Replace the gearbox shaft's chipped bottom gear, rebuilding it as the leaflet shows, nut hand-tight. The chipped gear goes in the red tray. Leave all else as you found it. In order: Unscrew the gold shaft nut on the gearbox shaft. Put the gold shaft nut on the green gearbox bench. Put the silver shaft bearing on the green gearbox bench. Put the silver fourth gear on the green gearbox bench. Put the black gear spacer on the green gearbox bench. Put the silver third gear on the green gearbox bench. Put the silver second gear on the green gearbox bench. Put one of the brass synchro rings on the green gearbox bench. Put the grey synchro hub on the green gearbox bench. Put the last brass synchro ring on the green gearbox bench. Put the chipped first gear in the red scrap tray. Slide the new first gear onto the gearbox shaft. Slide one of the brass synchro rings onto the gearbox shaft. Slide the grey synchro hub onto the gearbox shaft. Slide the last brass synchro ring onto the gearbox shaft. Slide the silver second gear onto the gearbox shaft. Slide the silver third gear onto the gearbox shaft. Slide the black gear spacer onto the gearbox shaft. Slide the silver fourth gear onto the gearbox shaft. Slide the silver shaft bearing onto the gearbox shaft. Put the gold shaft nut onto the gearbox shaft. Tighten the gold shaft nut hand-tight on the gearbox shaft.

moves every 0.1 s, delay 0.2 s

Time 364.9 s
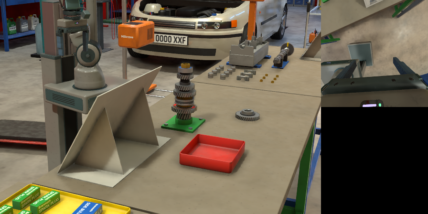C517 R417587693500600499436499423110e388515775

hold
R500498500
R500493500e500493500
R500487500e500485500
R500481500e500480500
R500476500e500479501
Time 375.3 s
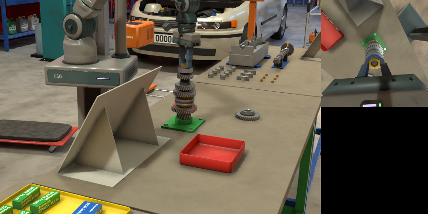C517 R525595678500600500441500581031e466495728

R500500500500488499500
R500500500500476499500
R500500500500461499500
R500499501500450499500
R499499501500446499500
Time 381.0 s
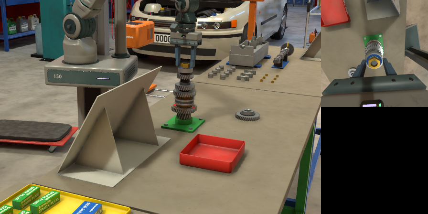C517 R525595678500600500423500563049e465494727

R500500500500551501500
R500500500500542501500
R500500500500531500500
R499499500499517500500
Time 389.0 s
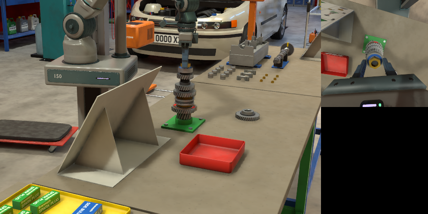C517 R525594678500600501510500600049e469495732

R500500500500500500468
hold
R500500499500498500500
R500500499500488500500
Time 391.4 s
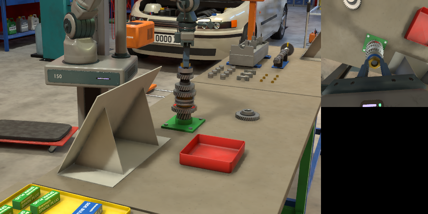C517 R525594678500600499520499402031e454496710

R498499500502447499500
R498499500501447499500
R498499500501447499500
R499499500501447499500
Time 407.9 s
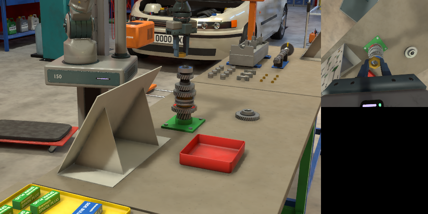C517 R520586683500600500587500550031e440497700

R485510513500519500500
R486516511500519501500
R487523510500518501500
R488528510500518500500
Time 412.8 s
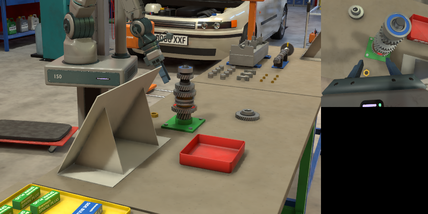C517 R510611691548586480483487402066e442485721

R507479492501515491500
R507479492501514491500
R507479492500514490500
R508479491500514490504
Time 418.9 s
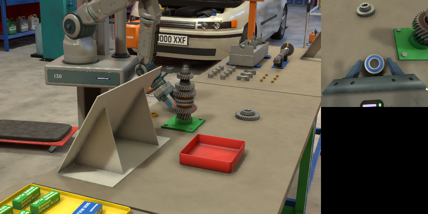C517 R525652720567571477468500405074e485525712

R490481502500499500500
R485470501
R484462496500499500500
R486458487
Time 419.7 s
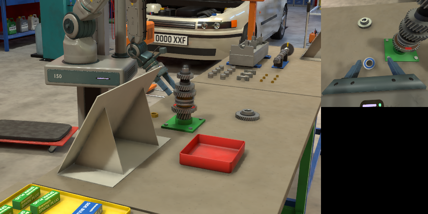C517 R516626712567571477468500405077e463498716

R495459469501507500503
R495459469500509500500
R498461468499511500500
R503465466500512500500
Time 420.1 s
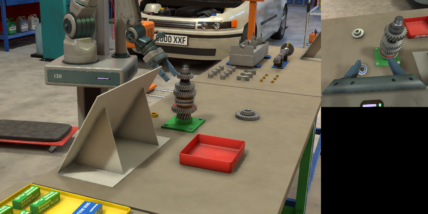C517 R514608699564571471458500409080e445484725

R512478465500511500500
R523496466500508500500
R528509473500505500500
R524512481500503500500
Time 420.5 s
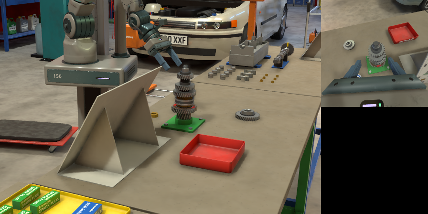C517 R519598684559571462445501417080e443482728

R516510489
R510507493
R507505496
hold
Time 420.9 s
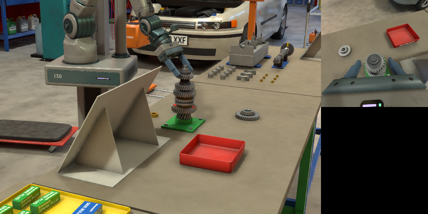C517 R526602678558571460443501418080e449486724

hold
R499500500
hold
R500500500500501500468
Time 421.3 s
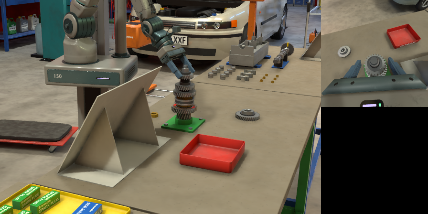C517 R527603678558571460443500418080e451488723

hold
hold
hold
R500495500
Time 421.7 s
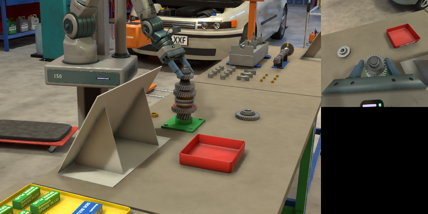C517 R527603678557571460442501419062e451488723

R500488500499500499500
R500478499
R500468500
R502464501499499500500
R504465504
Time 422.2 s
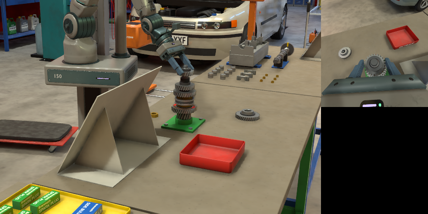C517 R527597678558571459442500418062e447484728

R512476513500497500500
R523490527500493499500
R530506534500491499500
R531519535500491500500
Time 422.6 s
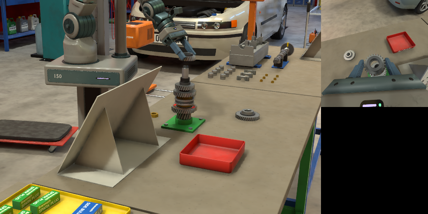C517 R531585682559571461445500416062e444481736

R529528533500492500500
R526534530500492500500
R524536529500493500500
R524536529500493500500
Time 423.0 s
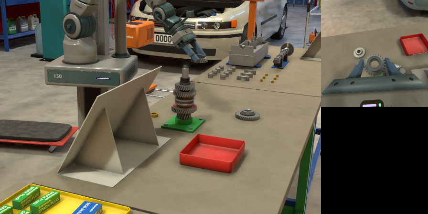C517 R545594696564571469456500410062e456487733

R524536529500493499500
R524536528500493499500
R523536528500494500500
R524536529500494500500
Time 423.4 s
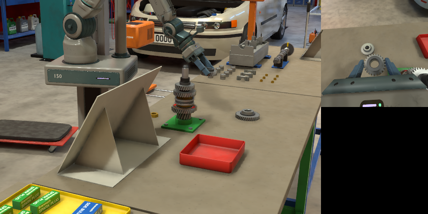C517 R556611708567570476466500406062e471497730

R523537528500493500500
R521539526500493500500
R517541521500495500500
R512544515500497499500
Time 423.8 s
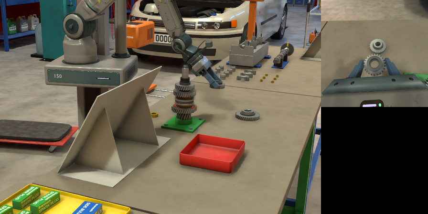C517 R565625719568571482474500403062e482507730

R506541509500498499500
R502533503
R499523500
R498515499
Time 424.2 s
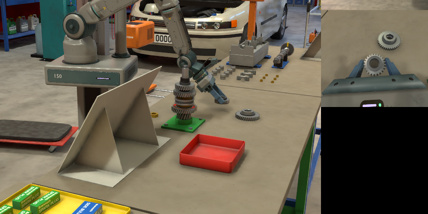C517 R572646726570570486480500402062e494526729

R499508499
hold
hold
R499504500500500501519
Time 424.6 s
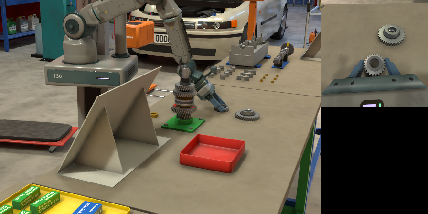C517 R572651726570570486480500402063e496530727

hold
hold
hold
R497499499
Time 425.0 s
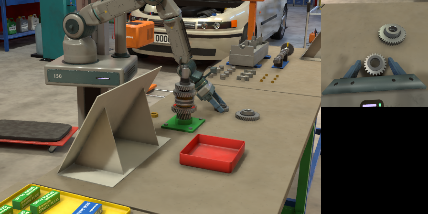C517 R571651727570570486480500402081e496530728

R491493500
R482483499500501500500
R472473497500502500500
R466468491500504500495
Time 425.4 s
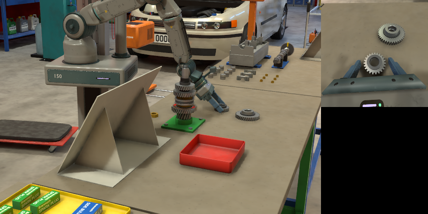C517 R570650726570570486480500402082e495528728

R462467482500506500500
R461468476500507500495
R461468475500508500500
R462467475500509500496
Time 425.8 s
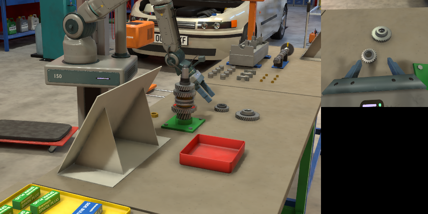C517 R556638722569570482474500403077e486514726

R462467475500508500500
R461468475500508501496
R461468475500508501500
R462468475500508500496
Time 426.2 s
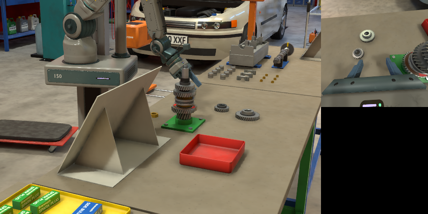C517 R539624712566570474463500407068e471500725

R462468475500509500500
R465469472500509500494
R471471466499509500500
R488482462500507500500
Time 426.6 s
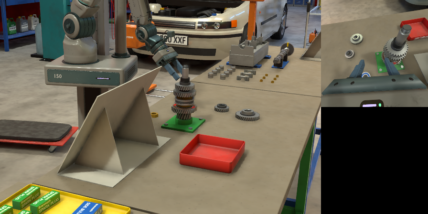C517 R522610701562570466452500412060e454487729

R513498462500505500500
R528510467
R529513476
R521510485
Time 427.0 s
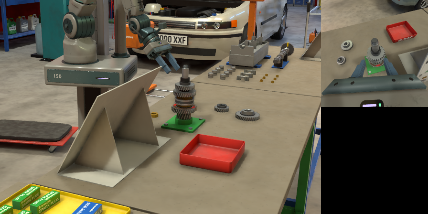C517 R519603684558570459442500418054e449485726

R514507491500500500500
R508504495
R503502498
hold
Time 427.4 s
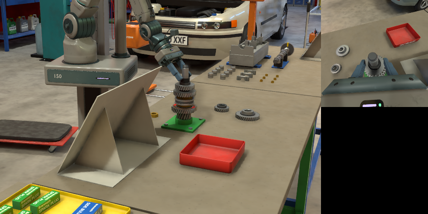C517 R527607678558570459442500418054e454489722

hold
hold
R500500500500500500467
hold
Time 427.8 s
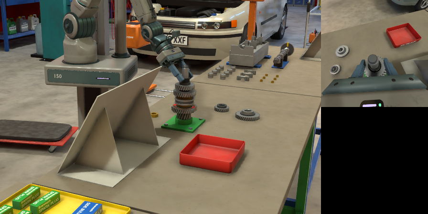C517 R527607677558570459442500418054e454490722

hold
hold
R499495500
R499487500
R500476500
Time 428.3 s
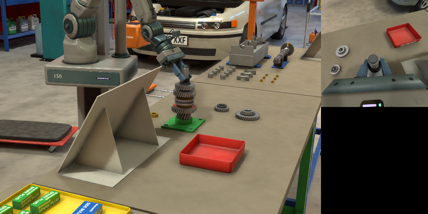C517 R527607677558571459442500418034e454489722

R500466501
R500461501
R500462501
R503467506500499500500
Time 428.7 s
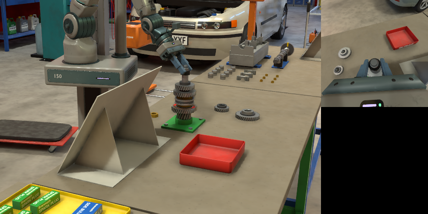C517 R527595677558570459442500418034e447483730

R507472515500497500500
R513485528500493500500
R517502539500491500500
R518520542500491500500
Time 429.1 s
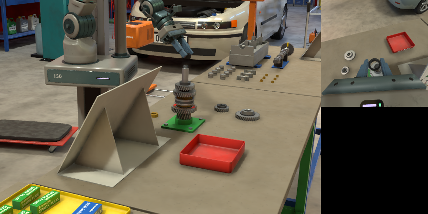C517 R529582682559570461445500417034e441479738

R516534537500492500500
R513541532500492499500
R512544529500493499500
R512544529500493500500e536522490
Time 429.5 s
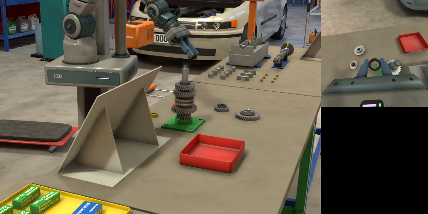C517 R537592699563571469456499410034e450483735

R512544530500493500500
R511544529500494500500
R511544529500494500500
R512544529500493500500
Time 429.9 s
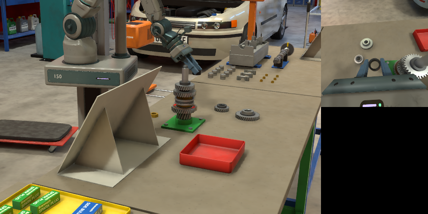C517 R543612711567570475466500406034e467494731

R512544529500493500500
R511544528500494500500
R510544527500494500500
R507541521500495500500
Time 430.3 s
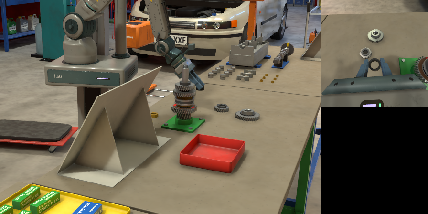C517 R548631724569570482475500403034e483509729

R503534511
R501525504
R500517501
R499510500
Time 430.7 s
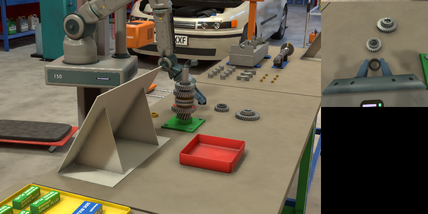C517 R551648731570570486480500402034e492523729

hold
hold
R499503499500500501520
hold
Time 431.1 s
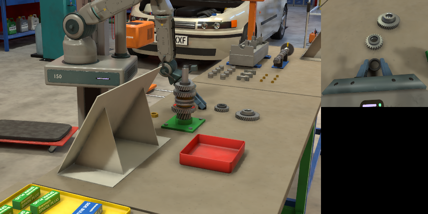C517 R551651731570570486480500402034e493525728

hold
R500500500
R500499500
R500493500
R500484500
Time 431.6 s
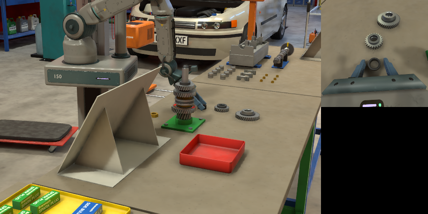C517 R551652731570570486480500402054e493525728

R498471499
R496461496500500500505
R489458489500502500500
R481459482500505500507
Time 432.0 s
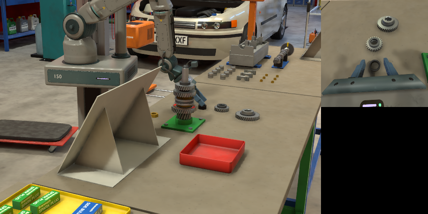C517 R551643731570570486480499402054e487515730

R473465475500507500500
R468472471500508500507
R466476469500508500500
R466476468500509500507
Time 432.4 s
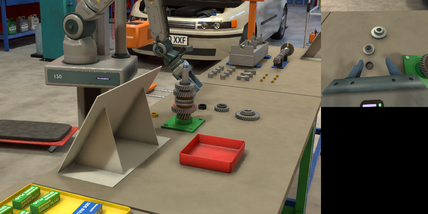C517 R541626722568570480473500404073e473500729

R465476468500510500500
R466477468500510500507
R466477468500510500500
R468478466500510500507
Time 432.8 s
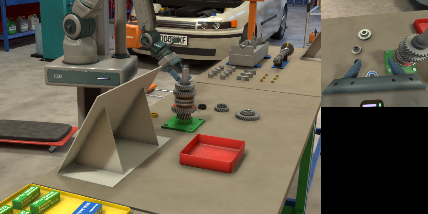C517 R528617710566570472461500408080e463492728

R479483461500510500500
R493490457500510500500
R513501460500507500500
R526510468500503500500
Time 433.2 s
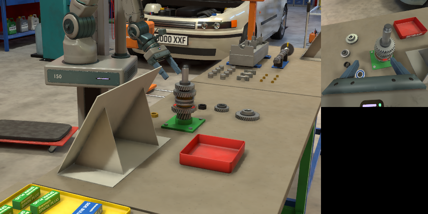C517 R515608693560570462447500415094e449485728

R527513476
R522510484500501500500
R515507491
R509506495
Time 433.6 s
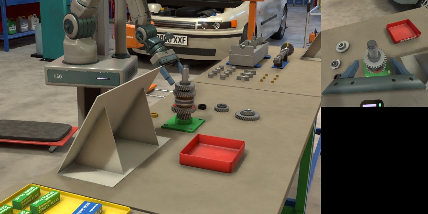C517 R524611680558571459443500418094e456492721

R504503497
hold
hold
R500500500
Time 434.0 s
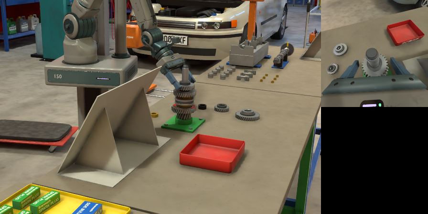C517 R527613677558570459442500418094e458493719

R500500500500500500467
hold
hold
hold
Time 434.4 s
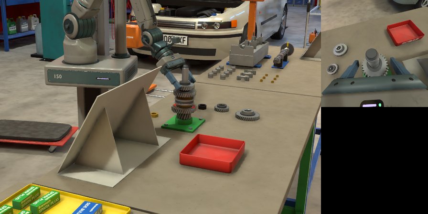C517 R528613677558570459442500418085e458493719

R500499500
R500492500
R500482500
R500468500
R500457501
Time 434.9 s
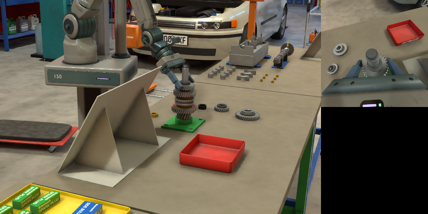C517 R528612677558571459442500418074e458493720

R500455501499499500500
R500458500
R502461501
R504464504500499500500
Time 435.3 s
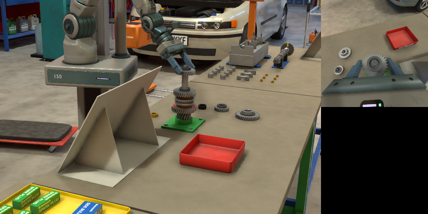C517 R527595678558571459443499418074e446483731

R514475514500496500500
R526487524500493499500
R533501531500492499500
R535513533500492500500
